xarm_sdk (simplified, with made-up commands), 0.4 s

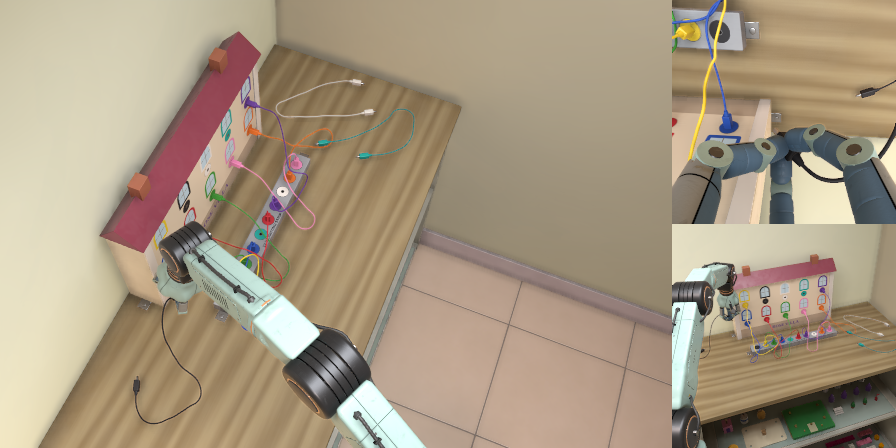R 647 -272 997, 22 -2 -97, 46 88 9, 2, tips 0 -5 142, 11 3 144, -11 3 144. Base. Camera 182 233 2420, 14 -47 -87, -93 -36 4
arm.set_servo_cartesian([646.8, -271.6, 996.5, 174.8, 12.0, 151.6])
arm.set_gripper_position(12)
arm.move_thumb(0.0, -4.5, 142.2)
arm.move_index(10.6, 3.1, 144.3)
arm.move_middle(-10.8, 3.5, 144.3)
base.move(0.0, 0.0, 0.0)

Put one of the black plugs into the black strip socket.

arm.set_servo_cartesian([630.5, -349.8, 932.9, 153.0, 6.2, 133.9])
arm.set_gripper_position(139)
arm.move_thumb(0.0, 11.5, 131.2)
arm.move_index(-22.4, -8.8, 117.3)
arm.move_middle(22.2, -8.5, 117.3)
base.move(-0.1, 0.0, 0.0)
